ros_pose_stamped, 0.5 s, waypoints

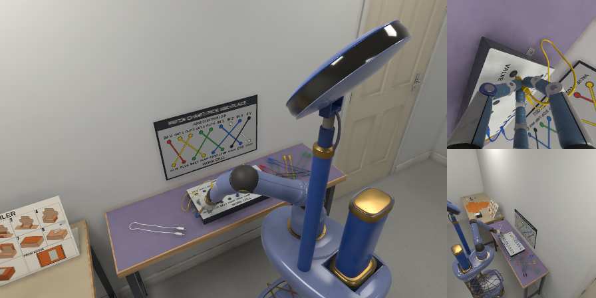R 513 234 86, 62 -10 -77, 76 -12 63, 6, tips 0 -8 145, 12 4 146, -12 5 146. Base. Camera -438 727 1157, 69 -45 -57, -58 -81 -6
pose: {position: {x: 0.5133, y: 0.2335, z: 0.0855}, orientation: {x: 0.718, y: 0.610, z: 0.217, w: 0.257}}
gripper: {position: 0.0064}
thumb: {thumb_x: 0.0000, thumb_y: -0.0082, thumb_z: 0.1446}
index: {index_x: 0.0116, index_y: 0.0042, index_z: 0.1461}
middle: {middle_x: -0.0122, middle_y: 0.0047, middle_z: 0.1459}
base: {forward: 0.0000, left: 0.0000, turn_left: 0.000}

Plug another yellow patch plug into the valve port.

pose: {position: {x: 0.5134, y: 0.2339, z: 0.0807}, orientation: {x: 0.718, y: 0.610, z: 0.217, w: 0.257}}
gripper: {position: 0.0000}
thumb: {thumb_x: 0.0000, thumb_y: -0.0071, thumb_z: 0.1437}
index: {index_x: 0.0026, index_y: 0.0043, index_z: 0.1421}
middle: {middle_x: -0.0033, middle_y: 0.0033, middle_z: 0.1418}
base: {forward: 0.0000, left: -0.0002, turn_left: 0.000}
